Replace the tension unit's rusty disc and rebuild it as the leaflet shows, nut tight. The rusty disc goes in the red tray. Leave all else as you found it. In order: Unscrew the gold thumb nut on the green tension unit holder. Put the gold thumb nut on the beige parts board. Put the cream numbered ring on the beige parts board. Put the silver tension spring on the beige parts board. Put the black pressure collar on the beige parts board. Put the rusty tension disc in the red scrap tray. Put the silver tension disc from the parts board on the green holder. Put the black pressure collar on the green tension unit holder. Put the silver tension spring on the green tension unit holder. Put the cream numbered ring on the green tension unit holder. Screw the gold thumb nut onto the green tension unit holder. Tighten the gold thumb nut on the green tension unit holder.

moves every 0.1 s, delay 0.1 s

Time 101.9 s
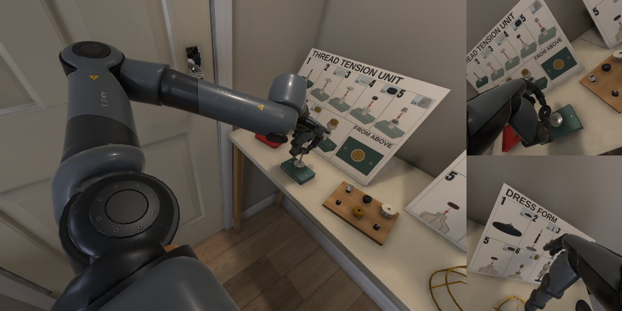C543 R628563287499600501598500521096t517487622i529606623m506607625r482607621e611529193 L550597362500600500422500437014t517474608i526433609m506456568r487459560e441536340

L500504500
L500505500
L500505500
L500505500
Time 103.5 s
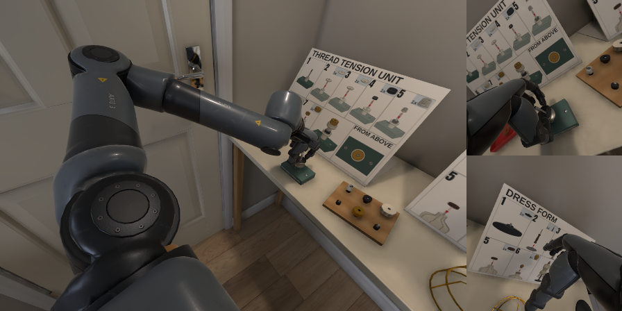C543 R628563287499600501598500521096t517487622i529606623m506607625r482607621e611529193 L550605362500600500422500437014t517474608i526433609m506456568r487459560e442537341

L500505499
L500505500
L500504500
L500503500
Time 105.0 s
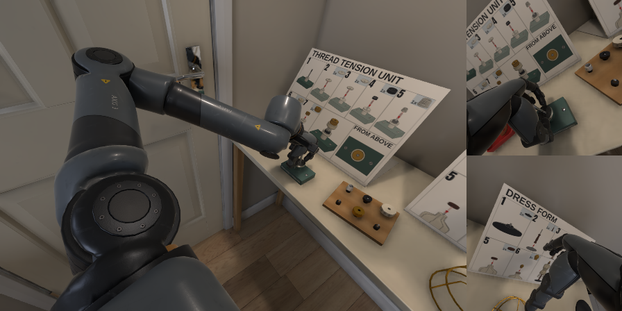C543 R628563287499600501598500521096t517487622i529606623m506607625r482607621e611529193 L550608362500600500422500437014t517474608i526433608m506456567r487459559e442538342

Lt500502500i500498500
Lt500503500i500497500
Lt500506500i501495500m500500501r500500501
Lm500500504r500501504
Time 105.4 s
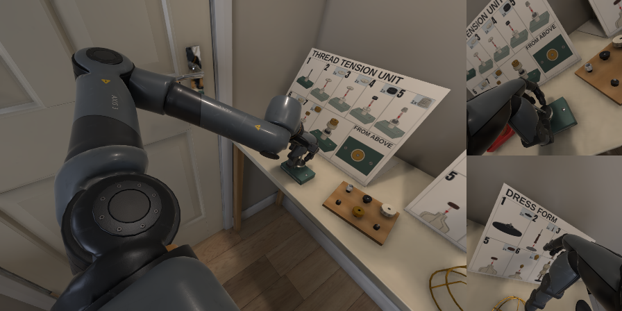C543 R628563287499600501598500521096t517487622i529606623m506607625r482607621e611529193 L550608362500600500422500437017t517476607i526431608m506456567r487459559e442538342

Lt500503500m500500506r500501505
Lm500500506r500501505
Lm500500504
L500494500r500500502
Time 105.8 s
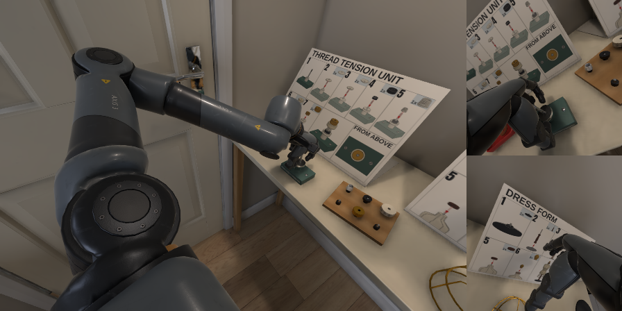C543 R628563287499600501598500521096t517487622i529606623m506607625r482607621e611529193 L550608362500600500422500437023t517481607i526427608m506456572r487460564e442538342

L501487500m500500501
L501480499m500500501
L500475499
L507474495500502500500
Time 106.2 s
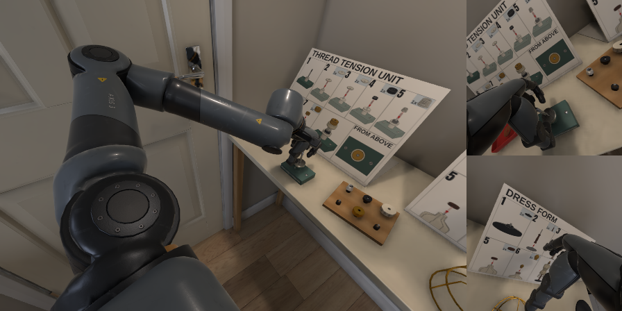C543 R628563287499600501598500521096t517487622i529606623m506607625r482607621e611529193 L550603362500600500422500437023t517481607i526427608m506456574r487460566e441537341

L516476489500504500500
L527484481500506500500
L535493474500507500500
L540497471500507500500
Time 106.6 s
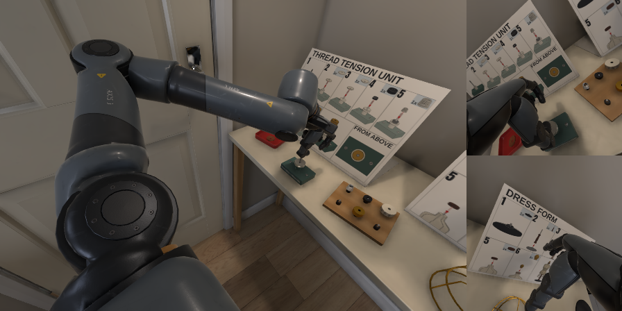C543 R628563287499600501598500521096t517487622i529606623m506607625r482607621e611529193 L557593357500600500419500441023t517481607i526427608m506456575r487460566e446536343

L542499470500508500500t500499500i500501500e542504511
L541502470500508500500t500495500i499504500e542503508
L539505471501508500500
L534512474500508499500i499504500
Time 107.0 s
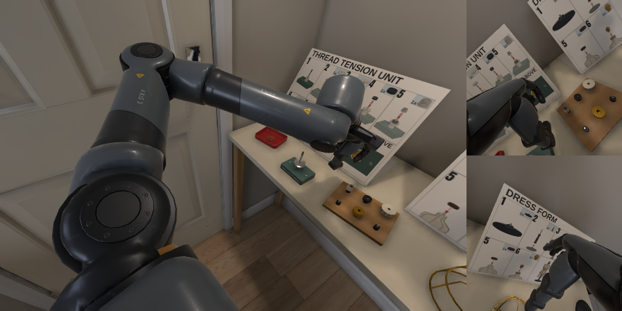C543 R628563287499600501598500521096t517487622i529606623m506607625r482607621e611529193 L575593344500600499413499451021t517480607i526428608m506456575r487460566e463538347

L529517478500508499500t500498500i499504500
L520523485500508499500i499504500
L513526490500507499500t500498500i500504500
L507523495500506499500t500497500
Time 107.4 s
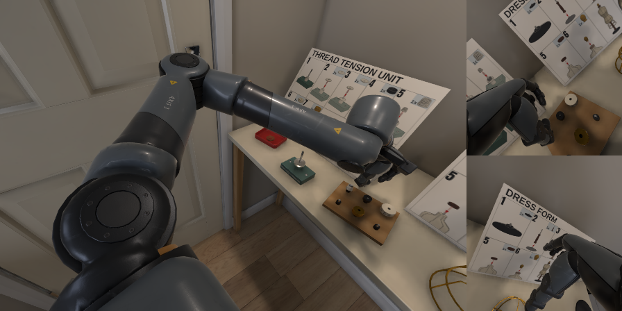C543 R628563287499600501598500521096t517487622i529606623m506607625r482607621e611529193 L588600334500600500407500462014t517475608i526433608m506456575r487460566e477543348

L502519498500506499500t500497500
L500511499t500499500i500502500m500500499
L500504500499501500500t500501500i500500501m500500501
L500500500t500500499i500501500m500500501
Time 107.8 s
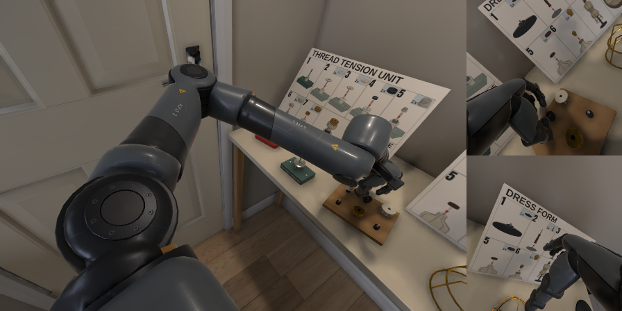C543 R628563287499600501598500521096t517487622i529606623m506607625r482607621e611529193 L590608333500600500405500470010t517473608i526436608m506456575r487460566e479547348

Lt500499500i500499500m500500501
hold
Lm500500499
Lt500499500
L499500500
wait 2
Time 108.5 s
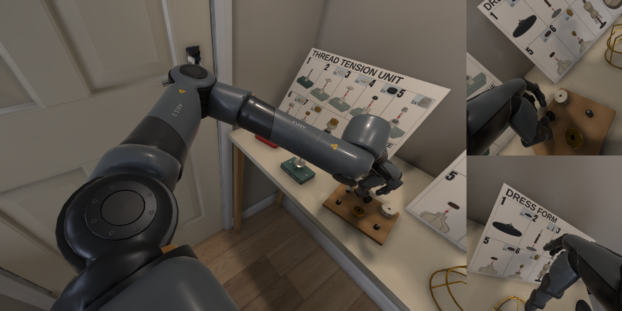C543 R628563287499600501598500521096t517487622i529606623m506607625r482607621e611529193 L589608333500600499405500470009t517472608i526436609m506456575r487460566e479547349

L500506500
L500511501e501501500
L500513501
L500511500
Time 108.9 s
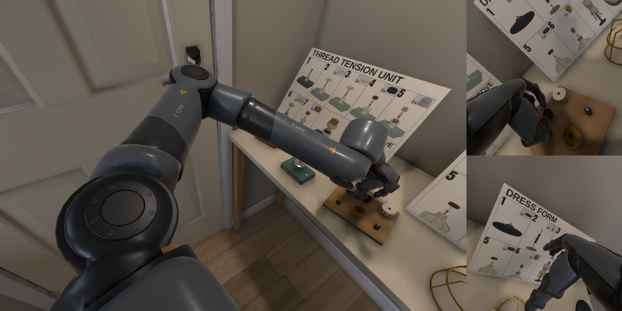C543 R628563287499600501598500521096t517487622i529606623m506607625r482607621e611529193 L589611333500600500405500470009t517472608i526436609m506456575r487460566e479548348

L500506500
hold
L500500500
Lt500498500i500502500
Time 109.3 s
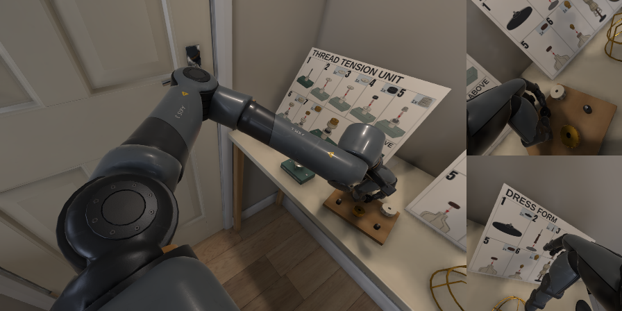C543 R628563287499600501598500521096t517487622i529606623m506607625r482607621e611529193 L590613333500600500405500470009t517472608i526436609m506456575r487460566e479549349

Lt500496500i500505500
Lt500496500
Lt500501500i500500499
Lt501498498i500502498m500500499r500500499
Lt501496497i500504497m500500497r500500497
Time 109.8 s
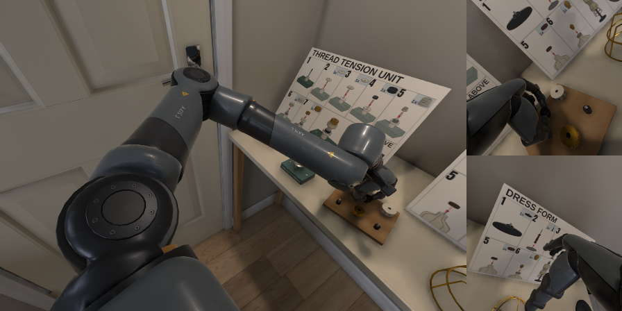C543 R628563287499600501598500521096t517487622i529606623m506607625r482607621e611529193 L590613333500600500405500470008t517471608i525438609m506456575r487460566e479549349

Lt501494498i500505498
Li500505498m500500497r500500497
Lm500500497r500500497
Lm500500497
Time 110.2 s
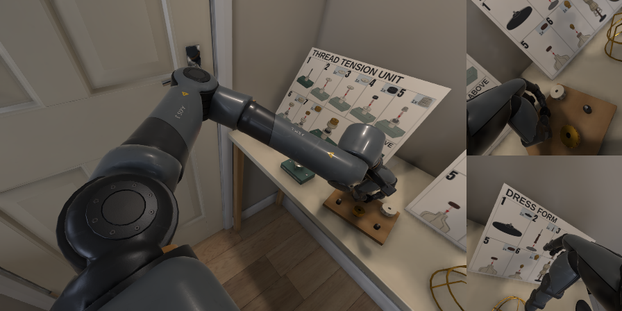C543 R628563287499600501598500521096t517487622i529606623m506607625r482607621e611529193 L590613333500600500405500470006t517469607i525438608m506456571r487460563e479549349

Li500506498m500500497r500500497
L500498500
L500489500t501495498m500500497r500499497
L499479500501500500500
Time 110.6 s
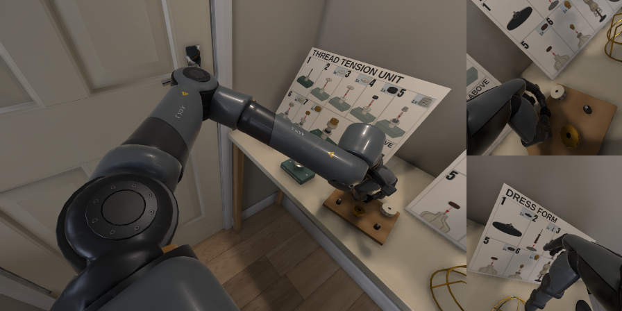C543 R628563287499600501598500521096t517487622i529606623m506607625r482607621e611529193 L590613333500600499405500470006t517469607i525438609m506456568r487460559e479549348

L498473501501498500500m500500497r500499498
L496471503500496500500
L490471508500494500500
L483472513500493500500m500499499r500499499
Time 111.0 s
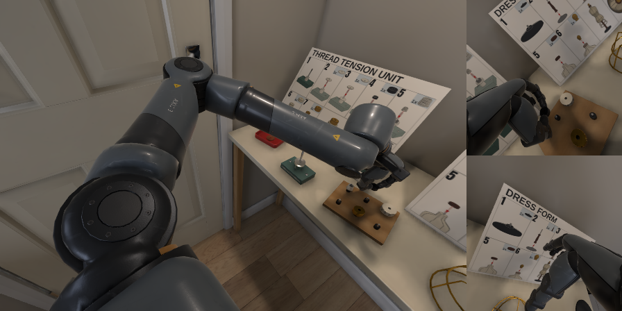C543 R628563287499600501598501521096t517487622i529606623m506607625r482607621e611529193 L588601334501600500406501466006t517469607i525438609m506456565r487459557e477544348

L476477518500493500500
L470484522500492501500e470485497
L465491526500492501500
L462495528500492500500
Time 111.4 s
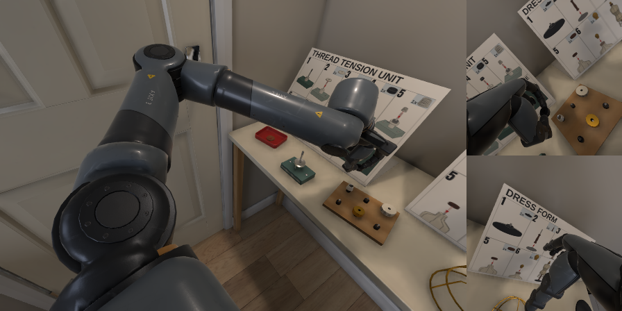C543 R628563287499600501598501521096t517487622i529606623m506607625r482607621e611529193 L577592343501600500411501455006t517469607i525438609m506455564r486458556e466539348

L459499529500492501500
L460500529500492501500
L463502527500492500500
L467503525500493500500
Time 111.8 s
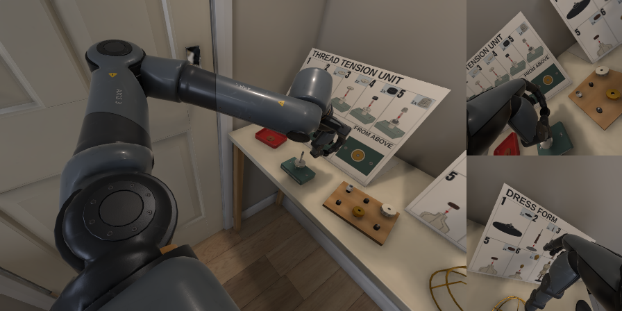C543 R628563287499600501598501521096t517487622i529606623m506607625r482607621e611529193 L559592355501600500417501444006t517469607i525438609m506455564r486458556e449536344

L476506518500494501500
L487508509500495501500
L495506503500497501500
L499502501
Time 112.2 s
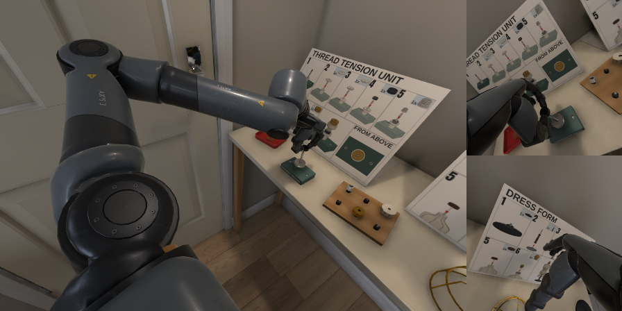C543 R628563287499600501598500521096t517487622i529606623m506607625r482607621e611529193 L550595362500600500422500437006t517469607i525438609m506455564r486458556e440535340

hold
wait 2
L500501499
L500503499
L500505499
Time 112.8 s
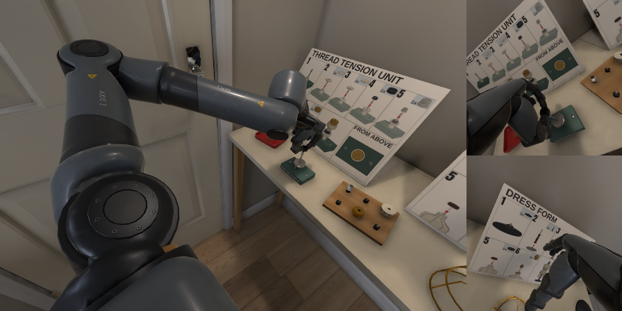C543 R628563287499600501598500521096t517487622i529606623m506607625r482607621e611529193 L550595362500600500422500437006t517469607i525438609m506455564r486458556e440535340

L500505500
L500505500
L500505500
L500505500
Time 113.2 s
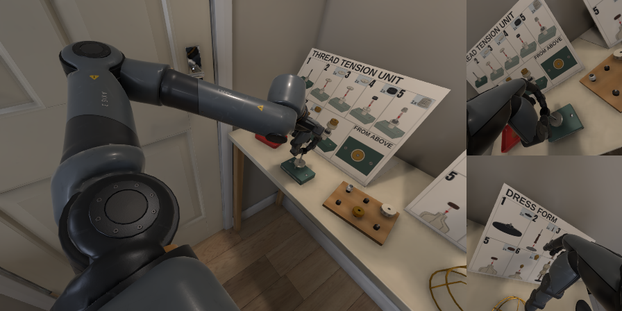C543 R628563287499600501598500521096t517487622i529606623m506607625r482607621e611529193 L550597362500600500422500437006t517469607i525439609m506455564r486458556e441536340

L500505500
L500506499
L500506499
L500505500
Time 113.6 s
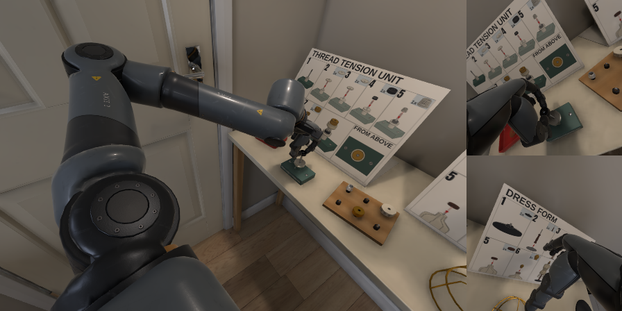C543 R628563287499600501598500521096t517487622i529606623m506607625r482607621e611529193 L550599362500600500422500437006t517469607i525439609m506455564r486458556e441536341

L500505500
L500505500
L500505500500499499500
L500505500
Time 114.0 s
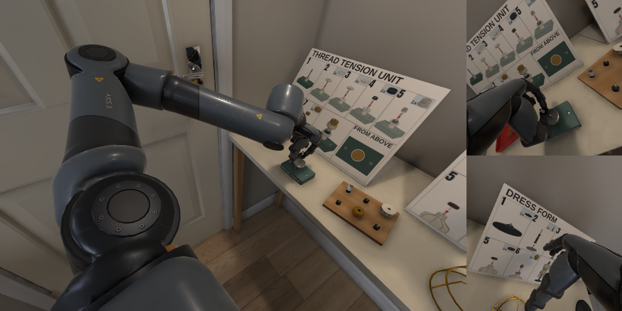C543 R628563287499600501598500521096t517487622i529606623m506607625r482607621e611529193 L550602362500600500422500437006t517469607i525439609m506455564r486458556e441537341

L500505500500500500500
L500505500
L500505500
L500505499
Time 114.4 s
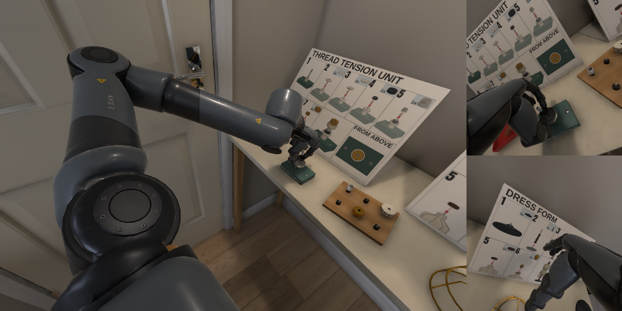C543 R628563287499600501598500521096t517487622i529606623m506607625r482607621e611529193 L550604362500600500423500437006t517469607i525439609m506455564r486458556e441538341

L500505499
L500505500
L500505500
hold
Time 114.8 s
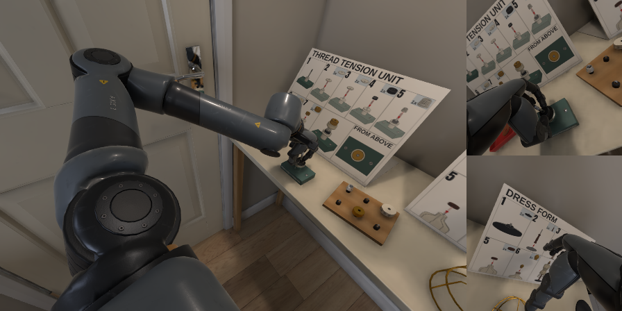C543 R628563287499600501598500521096t517487622i529606623m506607625r482607621e611529193 L550606362500600500423500437006t517469607i525439609m506455564r486458556e442539342

L500501500
hold
hold
Lt501498500i500503499
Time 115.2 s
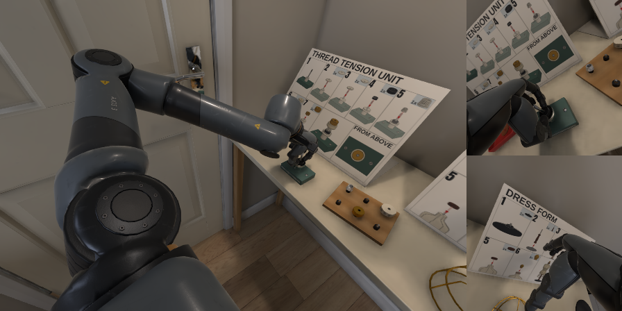C543 R628563287499600501598500521096t517487622i529606623m506607625r482607621e611529193 L550607362500600500423500437006t517469607i525439609m506455564r486458556e442539342

Lt501500500i500501500
Lt500501500i500499500
Lt500501500i500498500
Lt500502500i500497500
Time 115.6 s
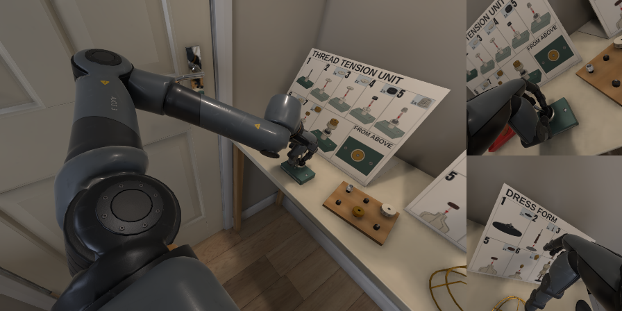C543 R628563287499600501598500521096t517487622i529606623m506607625r482607621e611529193 L550607362500600500423500437008t517471607i525438609m506455564r486458556e442539342

Lt500502500
Lt500502500i500498500
hold
L500497500
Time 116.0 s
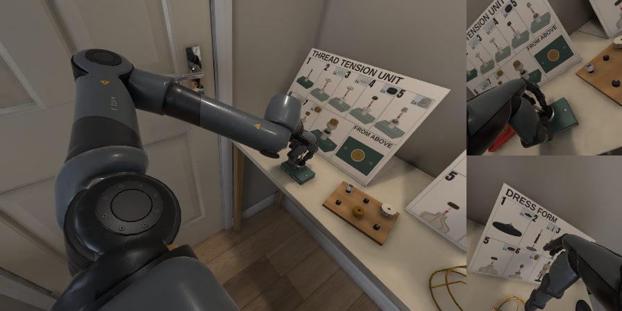C543 R628563287499600501598500521096t517487622i529606623m506607625r482607621e611529193 L550607362500600500423500437011t517473607i526436608m506455564r486458556e442539342

L500490500
L500482500i500499500m500501503r500501503
L500477500m500501507r500502506
L505475497500501500500m500501507r500502508
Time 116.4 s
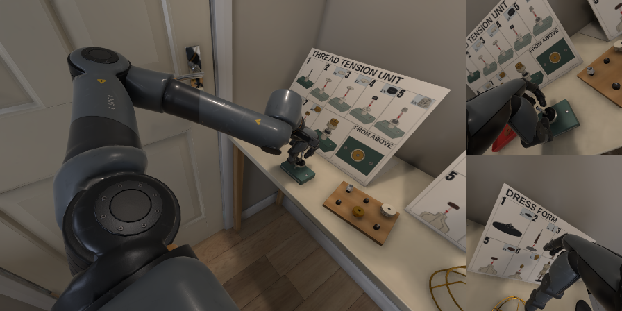C543 R628563287499600501598500521096t517487622i529606623m506607625r482607621e611529193 L550603362500600500423500437012t517473607i526435608m506455564r487458557e441538341

L513476491500503500500m500500506e509492502
L525481484500505500500m500500504r500500504
L535490478500506500500m500500503
L540498475500507500500m500500502r500500502
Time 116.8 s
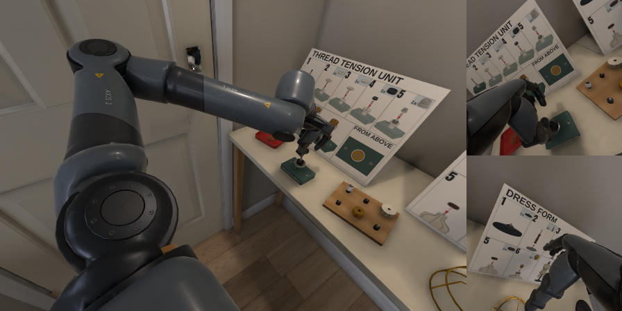C543 R628563287499600501598500521096t517487622i529606623m506607625r482607621e611529193 L556593358501600500420500440012t517473607i526434608m506456573r487460565e445535342

L542503473500507500500
L538508476500507500500t501499500i500501500
L533515479500507499500t501496499i500503499m500500498r500500498e533509506
L524522484500506499500t501499500i500501500m500500501r500499500
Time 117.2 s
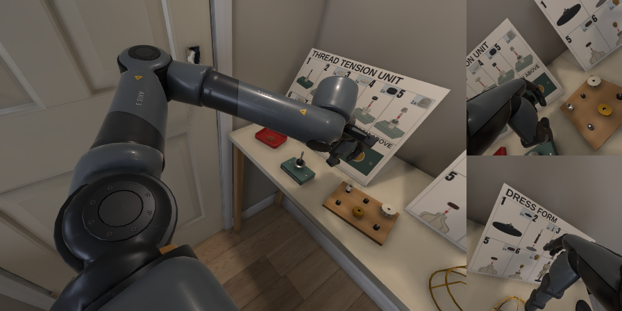C543 R628563287499600501598500521096t517487622i529606623m506607625r482607621e611529193 L573594347500600500414500449012t517473607i526434608m506456574r487460567e462539347

L516525489500506499500t500500501m500500501r500500501
L508525494500506499500i500499501r500500501
L504521497500506499500
L501514498500504500500
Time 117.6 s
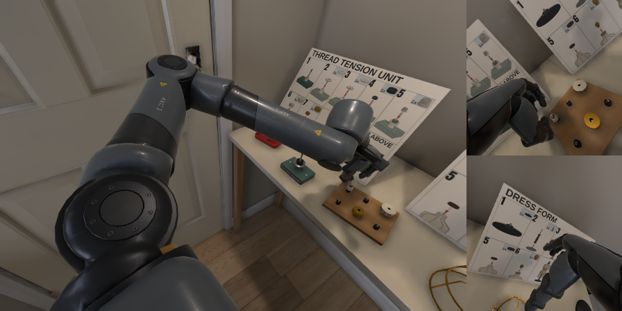C543 R628563287499600501598500521096t517487622i529606623m506607625r482607621e611529193 L581604342500600500410500457010t517472608i526436608m506456575r487460567e470544349

L500506500
hold
hold
hold
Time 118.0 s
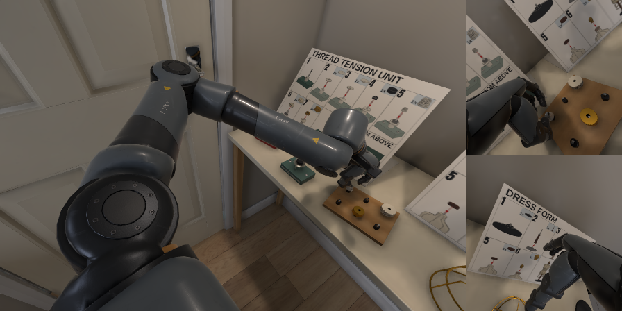C543 R628563287499600501598500521096t517487622i529606623m506607625r482607621e611529193 L582608342500600500408500460010t517472608i526435609m506456575r487460567e470546349

L500505500
L500511500
L499512501
L499510501
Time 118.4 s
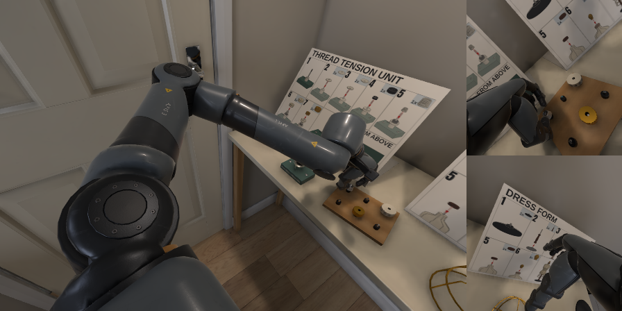C543 R628563287499600501598500521096t517487622i529606623m506607625r482607621e611529193 L582611342500600500408500460010t517472608i526435609m506456575r487460567e471547349

L500506499
hold
hold
Lt500497500i500503500
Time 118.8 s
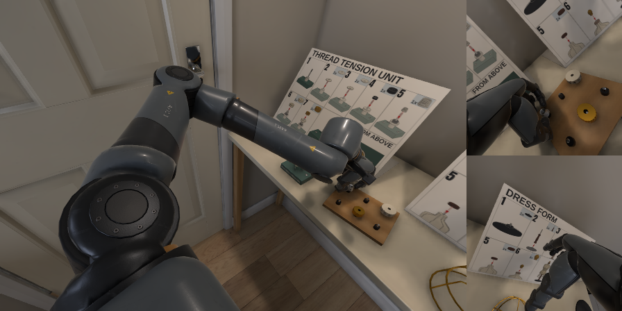C543 R628563287499600501598500521096t517487622i529606623m506607625r482607621e611529193 L581613342500600500408500460010t517472608i526435609m506456575r487460567e471548349

Lt500495500i500505500
hold
Li500505500
Lt500502499i500501499
